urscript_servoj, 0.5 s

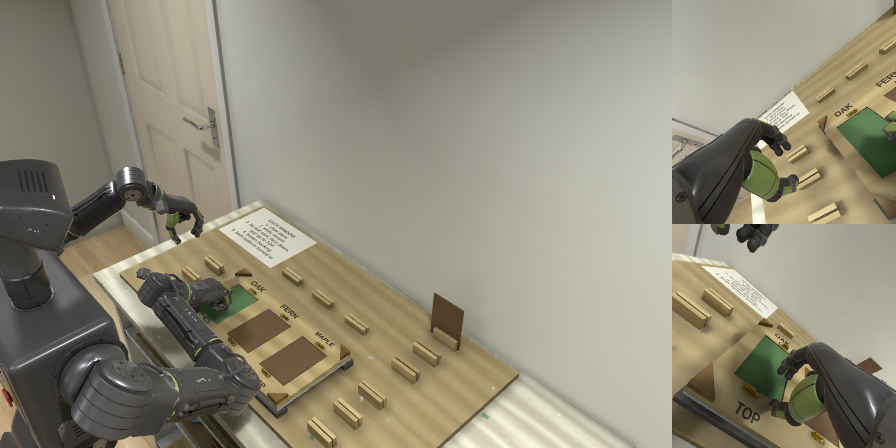R joints 48 -8 -79 95 -3 -99 76, 422 154 920, 23 1 -97, 97 7 23, 37, tips 15 20 124, 23 72 125, 6 72 125, -10 41 65, -22 39 59. L joints 31 56 -12 120 51 -92 30, 465 329 1039, 1 1 -100, -100 1 -1, 36, tips 15 -21 124, 24 -73 125, 6 -72 125, -10 -41 66, -21 -39 60. Torso joints 467. Base. Camera -119 -916 1977, 55 61 -57, 74 -67 -2
servoj([0.8300, -0.1319, -1.3866, 1.6649, -0.0589, -1.7342, 1.3306]) # right
rq_move(157) # right
set_thumb([0.015, 0.020, 0.124]) # right
set_index([0.023, 0.072, 0.125]) # right
set_middle([0.006, 0.072, 0.125]) # right
set_ring([-0.010, 0.041, 0.065]) # right
set_little([-0.022, 0.039, 0.059]) # right
servoj([0.5407, 0.9776, -0.2137, 2.0979, 0.8928, -1.6026, 0.5317]) # left
rq_move(159) # left
set_thumb([0.015, -0.021, 0.124]) # left
set_index([0.024, -0.073, 0.125]) # left
set_middle([0.006, -0.072, 0.125]) # left
set_ring([-0.010, -0.041, 0.066]) # left
set_little([-0.021, -0.039, 0.060]) # left
set_torso([0.467])
set_base([0.000, 0.000, 0.0000])

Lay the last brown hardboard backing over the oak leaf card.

servoj([1.0127, -0.0712, -1.4211, 1.7552, 0.1740, -1.8045, 1.4313]) # right
rq_move(159) # right
set_thumb([0.015, 0.021, 0.124]) # right
set_middle([0.006, 0.073, 0.125]) # right
set_ring([-0.010, 0.041, 0.066]) # right
set_little([-0.021, 0.039, 0.059]) # right
servoj([0.5441, 0.9763, -0.2158, 2.0978, 0.8920, -1.6048, 0.5323]) # left
